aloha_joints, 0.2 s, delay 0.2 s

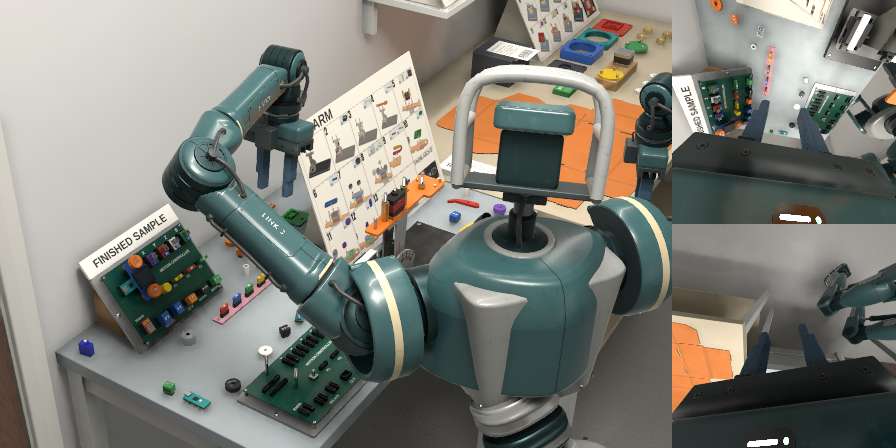R joints 93 97 -63 125 -72 115 -25, 271 -411 959, 0 0 -100, -84 55 0, 40. L joints 135 38 -115 90 -57 105 -9, 434 230 1036, -11 13 -99, -82 -57 1, 40. Torso joints 252. Base. Camera -1003 693 1935, 78 -31 -54, -37 -93 0
[2.354, 0.662, -2.004, 1.572, -0.993, 1.834, -0.160, 0.37, 1.627, 1.685, -1.095, 2.179, -1.254, 2.000, -0.428, 0.37, 0.252, 0.000, 0.000, 0.000]

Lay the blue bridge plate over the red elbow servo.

[2.234, 0.611, -2.004, 1.362, -1.105, 1.810, -0.415, 0.37, 1.627, 1.685, -1.095, 2.179, -1.254, 2.000, -0.428, 0.37, 0.252, 0.000, 0.000, 0.000]
